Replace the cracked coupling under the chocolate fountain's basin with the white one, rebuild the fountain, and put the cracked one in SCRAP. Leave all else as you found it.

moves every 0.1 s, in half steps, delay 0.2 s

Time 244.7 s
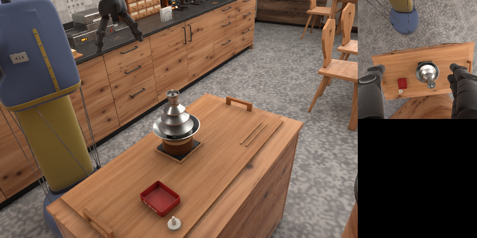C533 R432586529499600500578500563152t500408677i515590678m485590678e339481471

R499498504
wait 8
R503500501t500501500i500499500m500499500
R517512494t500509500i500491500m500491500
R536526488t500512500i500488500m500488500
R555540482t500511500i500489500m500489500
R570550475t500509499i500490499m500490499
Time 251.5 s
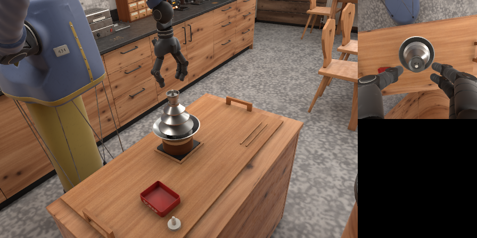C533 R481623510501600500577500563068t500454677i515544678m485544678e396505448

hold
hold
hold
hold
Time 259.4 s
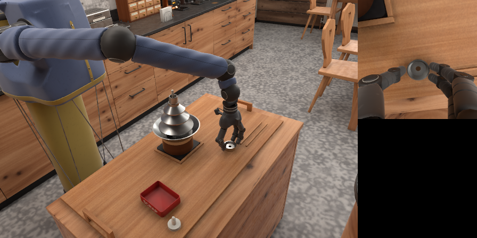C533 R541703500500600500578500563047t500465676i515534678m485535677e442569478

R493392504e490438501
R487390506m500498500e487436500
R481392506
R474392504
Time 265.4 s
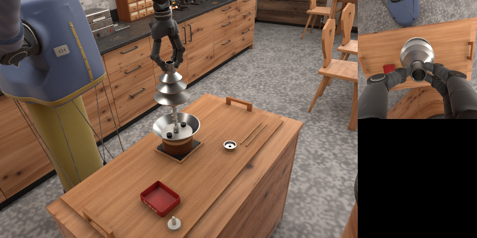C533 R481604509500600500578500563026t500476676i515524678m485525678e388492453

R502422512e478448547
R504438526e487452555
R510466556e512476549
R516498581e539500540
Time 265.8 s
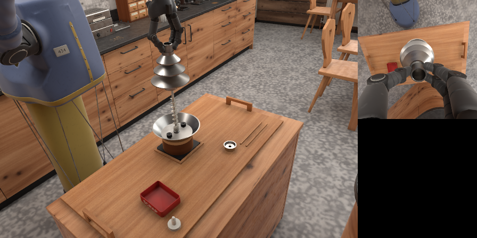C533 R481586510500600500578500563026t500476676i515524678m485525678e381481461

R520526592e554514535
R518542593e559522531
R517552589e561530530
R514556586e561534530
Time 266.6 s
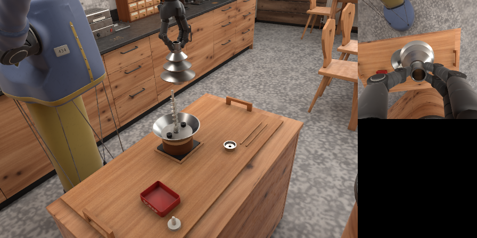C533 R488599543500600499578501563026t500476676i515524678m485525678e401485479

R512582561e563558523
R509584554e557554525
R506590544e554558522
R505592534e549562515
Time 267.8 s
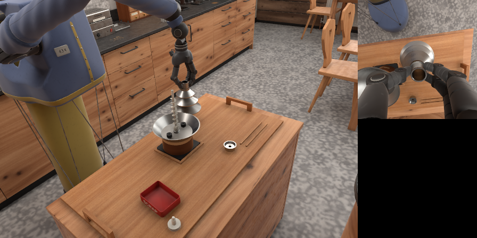C533 R493658565500600500578500563026t500476676i515524678m485525678e433521488

R498520501e509518501
R498510501
R498502501
hold
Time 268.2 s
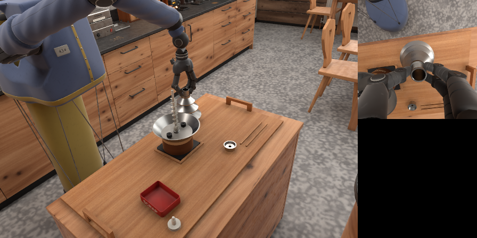C533 R493667565500600500578500563026t500476676i515524678m485525678e436527489

hold
hold
hold
hold
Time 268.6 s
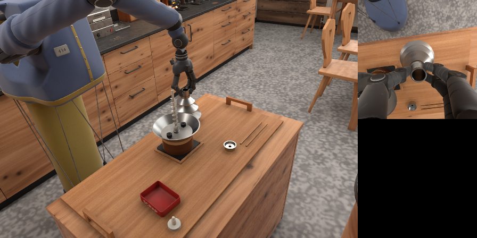C533 R493667565500600500578500563026t500476676i515524677m485525678e436527488

R499502503
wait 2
Rt500511496i500491497m500490497
R499500503t500500499i500499500m500499500
R499498503t500498500i500501500m500502500
Rt500498500i500503500m500503500
Rt500498500i500504500m500504500
Rt500494500i500508500m500507500
Rt500493500i500506500m500505500
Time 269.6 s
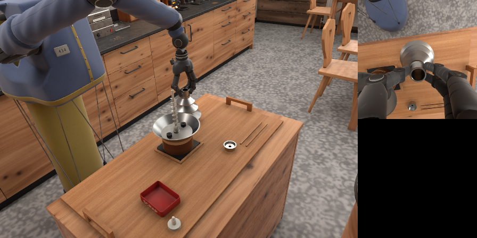C533 R493667565500600500578500563031t500473676i515525678m485527678e436527488

Rt500494500
Rt500498500
R499498503
hold
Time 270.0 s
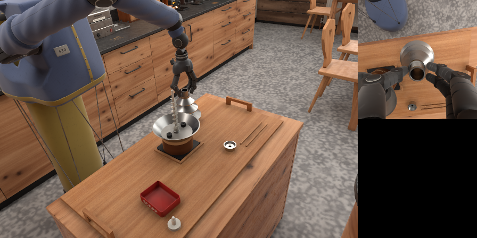C533 R493667565500600500578500563044t500466677i515532678m485532678e436527488

hold
R499476503t500505500i500496500m500495499
R499450503t500503499i500499500m500497499
R498428501t500511497i500492498m500490498e480458498
R495418497t500503500i500499500m500498500e474450498
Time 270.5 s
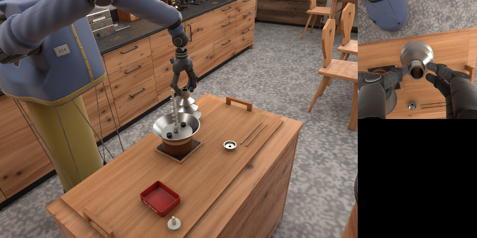C533 R493664565500600500578500563041t500468677i515531678m485531678e435526488

R494414483t500512497i500491498m500491498e466448486
R491414465t500497502i500501501m500502501e461452473
R487420448e454454458
R484430432e450458451
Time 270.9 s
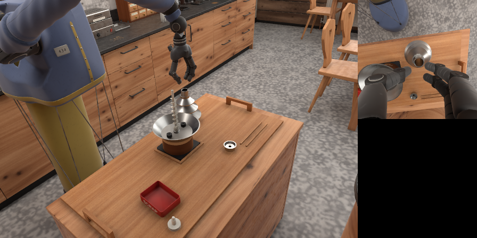C533 R492646562501600500578500563026t500476675i515525677m485524677e429515486

R482440422i500502501
R482448420
R480456416e449476448
R480464414e447478448
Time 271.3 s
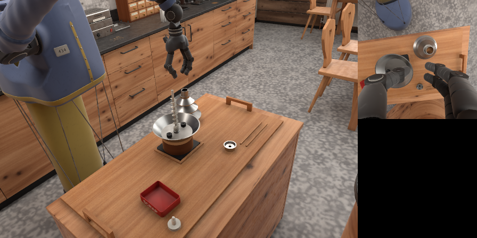C533 R489632546501600500577499563034t500471677i515528678m485527678e417505475

R479468412e449482448
R480474410e451488449
R481484411e454494450
R481492418e460500454
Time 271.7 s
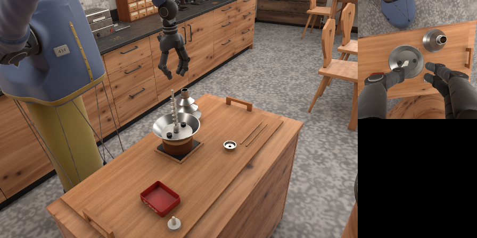C533 R484624526500600500578499563035t500471677i515528678m485527678e404499463

R486502439e474506466
R492510465
R496510487
hold
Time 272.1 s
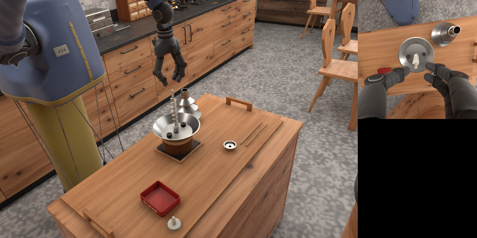C533 R481624510500600501577499563035t500471677i515528678m485527678e395499452

hold
R499496503
hold
hold
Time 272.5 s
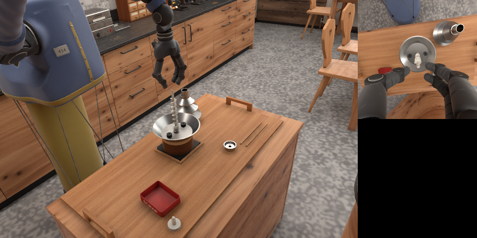C533 R481625509500600500578500563035t500471677i515528678m485527678e394499451

hold
hold
R499498504
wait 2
R499520504
R500542506
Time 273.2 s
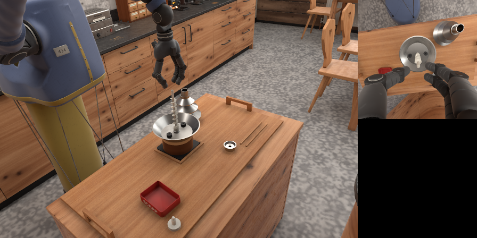C533 R481625509500600500578500563035t500471677i515528678m485527678e394499451

R499558504e525534494
R501562502e525534494
R499564503e525540492
R499562504e525542492
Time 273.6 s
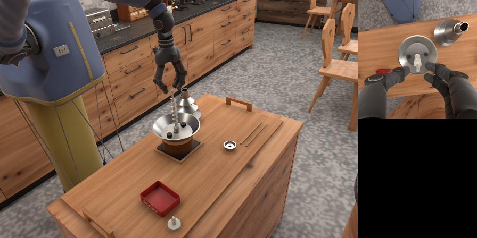C533 R481633509500600500577500563035t500471677i515528678m485527678e398504450

R499554503
R499544503t500505500i500496500m500496500
R499532503i500495500m500495500
R497520505t500505500i500495500
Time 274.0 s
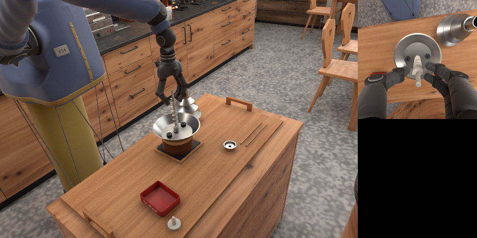C533 R481647509500600500578500563035t500471677i515528678m485527678e403512449

R499508504t500505500i500495500m500495500
R499500503t500505500i500495500m500495500
Rt500505500i500495500m500495500
Rt500505500i500495500m500495500
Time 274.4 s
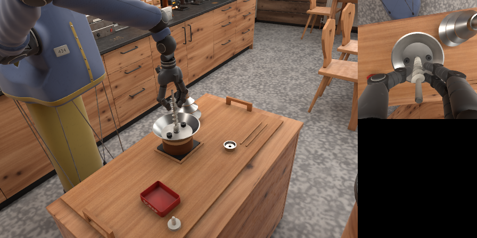C533 R481653509500600500578500563024t500476677i515523678m485523678e405515448

Rt500500499i500495500m500500499
Ri500498500m500501500
Rt500504498i500498499m500497499
Rt500507498m500495499
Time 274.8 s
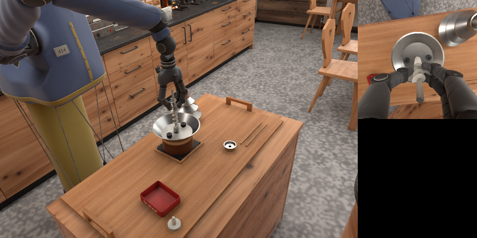C533 R481653509500600500578500563017t500480677i515518678m485520678e404515448

Rt500506499m500496499
hold
Ri500498499m500496499
hold
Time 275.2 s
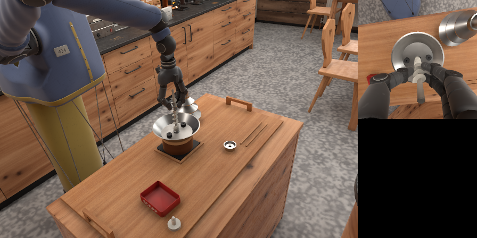C533 R481653509500600500578500563015t500481676i515518678m485520678e404515448

R499488504
R499474504m500495499
R499460503e489476506
R498448501
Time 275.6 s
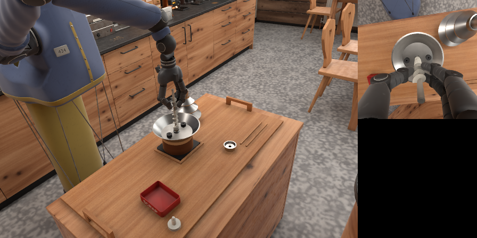C533 R481651509500600500578500563015t500481677i515518678m485520678e404515448

R492442496m500495498
R486444484
R469460458e453480472
R455480435t500505498i500497499m500495498e441490456
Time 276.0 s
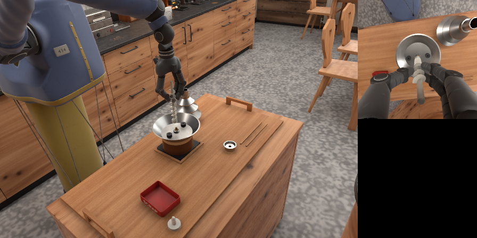C533 R480640508500600500577500563015t500481677i515518678m485520678e400508449

R447504423e439506444
R444518420e441514442
R444530422e441520442
R445534423497500499500e441526444
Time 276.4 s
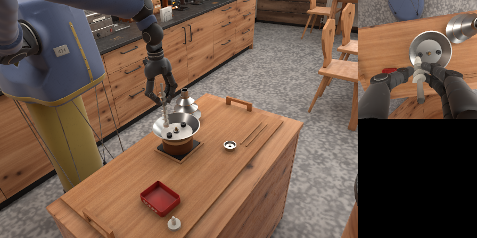C533 R470638493500600500577499563015t500481676i515517678m485520678e387506440

R448538425
R448540425e442562427
R448544425500500500500
R445546423e435570433
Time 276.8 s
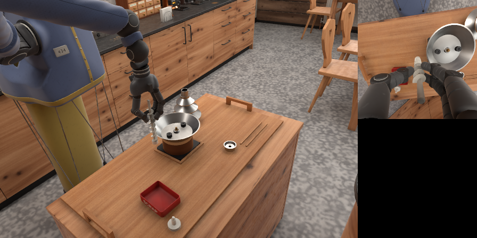C533 R458647475501600500577499563015t500481676i515517678m485520678e373511427

R446546427e432574436
R449548429e434564446
R451548428e438548460
R452548432497500499500
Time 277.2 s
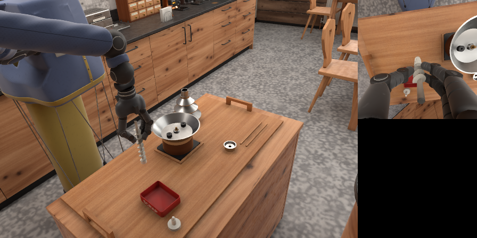C533 R446657458502600501577498563015t500481676i515517678m485520678e358526412

R456546439e436562460
R460542444e442564465
R465538451
R473532463
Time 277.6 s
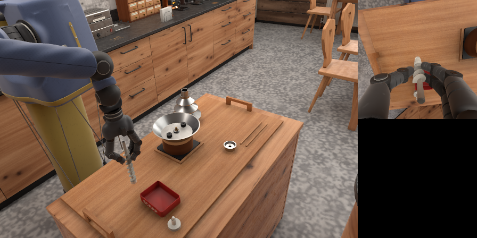C533 R435668443502600500577498563015t500481676i515517678m485520678e344538403

R482528477
R487526485
R494520494
R498514501
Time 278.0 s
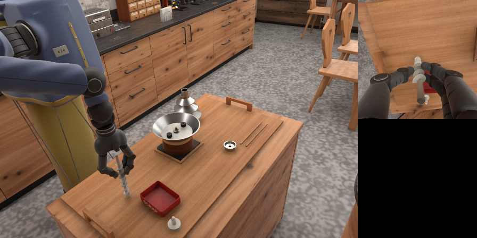C533 R430676435502600500577498564015t500481676i515517678m485520678e337545399

R499506503
hold
hold
hold
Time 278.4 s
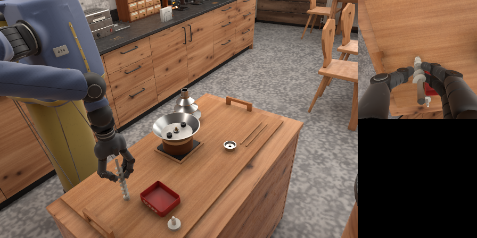C533 R430679434502600500577498563015t500481676i515517678m485520678e336548399

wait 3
Rt500502499i500499499m500497499
R499496503t500501500i500499500m500499500
Rt500499500i500502500m500502500
R501496504t500497500i500503500m500503500
Rt500496500i500505500m500504500
Rt500491500i500509500m500508500
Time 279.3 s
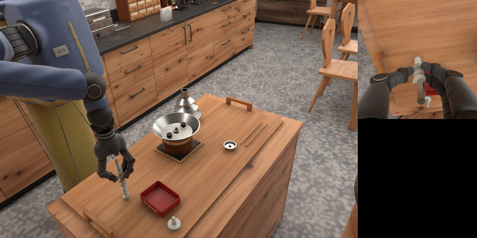C533 R429679434502600500577498563017t500480676i515518678m485521678e336548399

R499496503m500506500
Rm500504500
R499492503t500501500i500500501m500498500
R499474503t500502500i500499500
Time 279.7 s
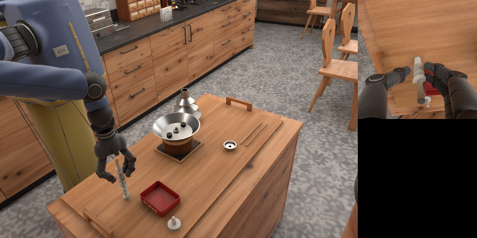C533 R430679435502600500577498563033t500472676i515526678m485528678e336548399

R499450504m500498500e486478503
R499430504e483466506
R499418504e481466506
R499414503e479466507
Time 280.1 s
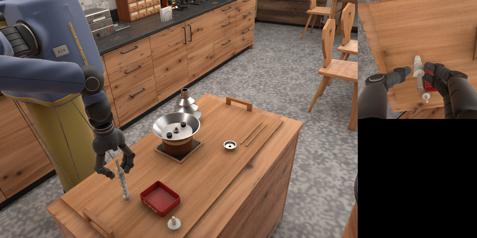C533 R430672435503600500577498564030t500473676i515526678m485526678e335545399

R499418503e482466508
R503430508500502500500e490472508
R508448516501504502500e503478508
R523470537501508502500e528484509
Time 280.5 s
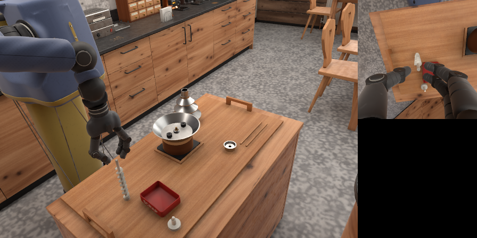C533 R430654435503600500577498563030t500473676i515526678m485526678e330536401

R537488559501514502500e554492511
R549502577501522502500e577494516
R553514583500526500500e585498520
R554520585500528500500e587504522
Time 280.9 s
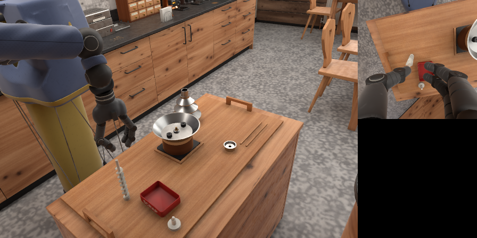C533 R436649444502600500583498556030t500473676i515526678m485526678e336532404

R552524586502530499500e588512523
R551526584502532499500e586516524
R551528584502532499500e587520528
R551530584502532499500e589524532
